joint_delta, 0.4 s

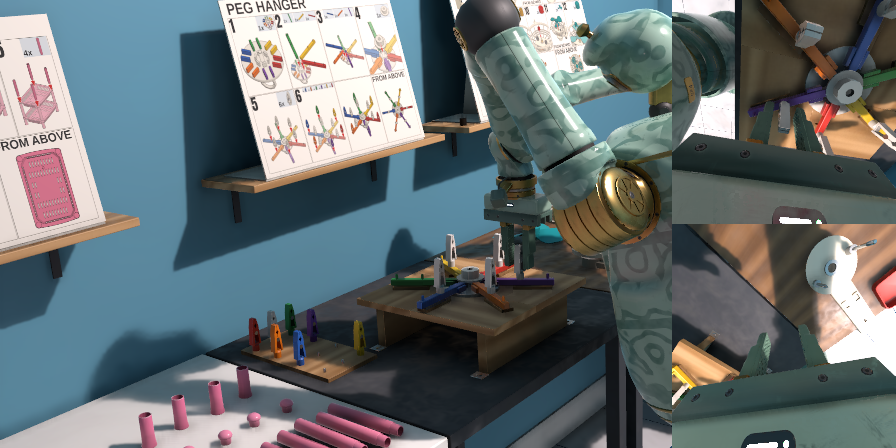R joints 147 55 -121 118 142 -100 119, 468 -263 190, 1 -1 -100, -54 -84 0, 40. L joints 166 3 -135 128 152 -45 173, 371 56 145, 1 0 -100, 100 -2 1, 28. Torso joints 186. Base. Camera -442 1325 610, 68 -69 -24, -72 -69 -9

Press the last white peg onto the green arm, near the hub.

L528650492514521348486500
